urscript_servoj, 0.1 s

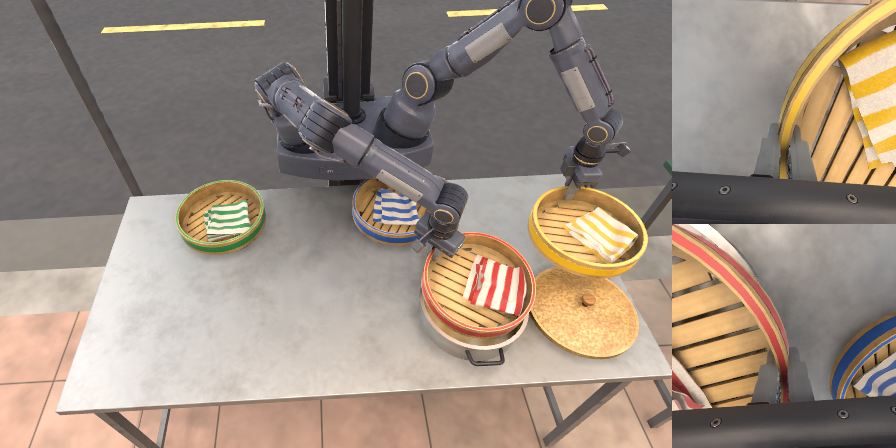R joints -25 81 29 58 136 -69 106, 464 174 865, -13 1 -99, -71 -70 8, 6. L joints 43 27 -12 94 -9 43 39, 321 565 911, 0 0 -100, 100 -6 0, 6. Torso joints 565. Base. Camera 1144 -93 1796, -65 2 -76, 6 100 -2
servoj([-0.4284, 1.4210, 0.5083, 1.0121, 2.3822, -1.2114, 1.8554]) # right
rq_move(241) # right
servoj([0.7522, 0.4744, -0.2135, 1.6392, -0.1622, 0.7560, 0.6853]) # left
rq_move(241) # left
set_torso([0.565])
set_base([0.000, 0.000, 0.0000])

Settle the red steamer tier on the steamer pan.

servoj([-0.4289, 1.3878, 0.4968, 1.0668, 2.3572, -1.1597, 1.8856]) # right
rq_move(250) # right
servoj([0.7584, 0.4695, -0.2088, 1.6441, -0.1551, 0.7486, 0.6771]) # left
rq_move(254) # left
set_base([0.000, 0.000, -0.0003])
